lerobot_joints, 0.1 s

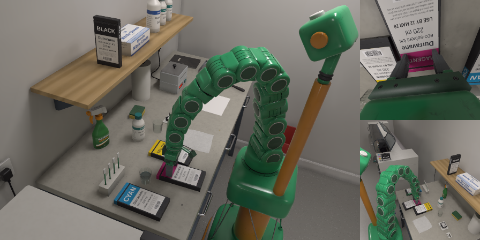R joints -33 5 -6 32 21 12 16, 415 255 37, 1 0 -100, -7 100 0, 60. Camera 103 1164 1016, 25 -77 -59, -93 -36 8
{"j1.pos": -33.3, "j2.pos": 5.5, "j3.pos": -6.3, "j4.pos": 32.4, "j5.pos": 20.7, "j6.pos": 11.7, "j7.pos": 15.7, "grip.pos": 64}

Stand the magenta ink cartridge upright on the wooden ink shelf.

{"j1.pos": -37.3, "j2.pos": 4.8, "j3.pos": -5.6, "j4.pos": 33.6, "j5.pos": 19.7, "j6.pos": 10.8, "j7.pos": 13.7, "grip.pos": 64}
